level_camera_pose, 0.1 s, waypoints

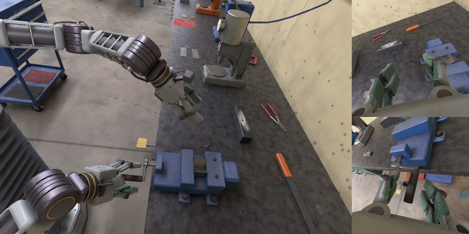R -67 554 250, 53 68 50, -3 60 -80, 61. L 110 407 417, 70 71 -1, -3 1 -100, 70. Camera 599, 10 73 68, 99 -13 0
R483639313553568550497560420061 L527602354570571499497501400070

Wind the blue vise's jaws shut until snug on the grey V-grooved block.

R481636310551570549497559419080 L527602354570572498497500400070
